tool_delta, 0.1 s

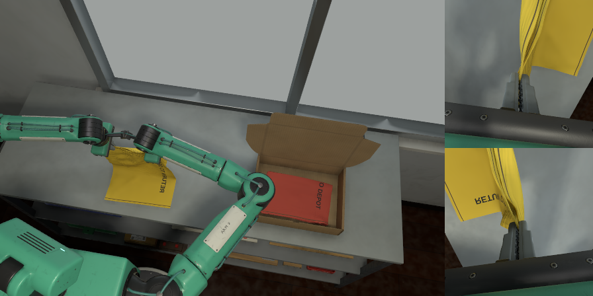R -225 1238 611, 3 97 24, 16 -25 96, 2. L -404 1238 638, 4 97 23, -14 23 -96, 3. Base. Camera 1457, 0 89 45, 100 0 0

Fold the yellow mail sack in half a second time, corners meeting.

R500471451502499500498 L500528452499500500497
